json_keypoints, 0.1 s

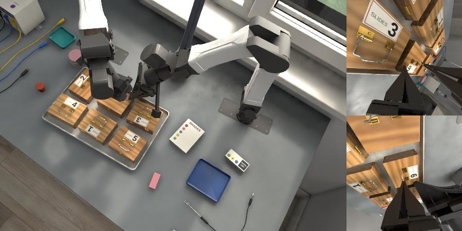R 246 -138 75, -6 31 -95, -99 8 9, 1. L 216 -88 49, 26 -62 -74, 29 -68 67, 0. Camera 597 158 913, -41 -9 -91, -43 90 10
{"right": {"points": [253.1, -175.9, 189.0, 256.6, -139.0, 74.3, 235.4, -137.3, 76.2]}, "left": {"points": [184.1, -13.4, 137.6, 218.7, -94.4, 55.4, 212.9, -80.7, 42.0]}}

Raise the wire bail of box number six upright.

{"right": {"points": [246.9, -175.5, 189.0, 248.6, -138.4, 74.4, 228.5, -136.8, 76.5]}, "left": {"points": [184.2, -13.3, 137.5, 218.7, -94.5, 55.5, 213.0, -80.8, 42.1]}}
